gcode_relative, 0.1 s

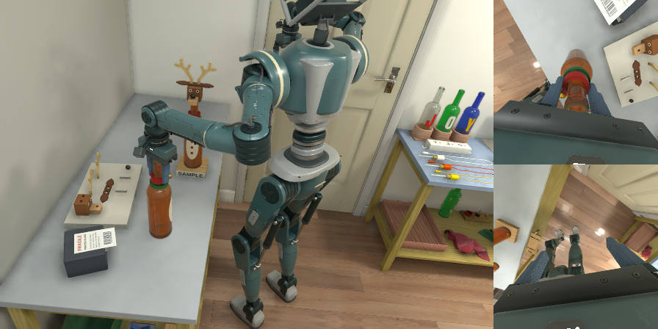R 325 -200 406, 0 0 -100, 0 -100 0, 110. L 110 531 244, -1 0 -100, 97 25 -1, 46. Base. Camera -658 946 926, 57 -58 -58, -65 -75 11

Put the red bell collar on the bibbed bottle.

T2 G91 G1 X1.0 Y-0.1 Z-0.9 A0.0 B0.0 C0.0 S41.4
